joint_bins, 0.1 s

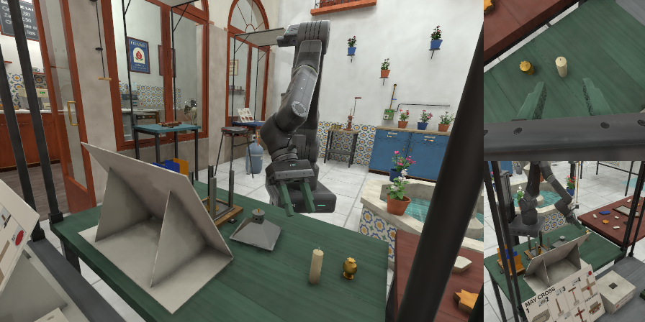R joints 28 28 97 51 35 98, 531 -184 947, 62 17 -76, 28 -96 1, 50. Torso joints 422. Camera 997 -379 1192, -96 10 -26, 9 99 4

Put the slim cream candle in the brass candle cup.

126 130 127 129 126 128 115 128
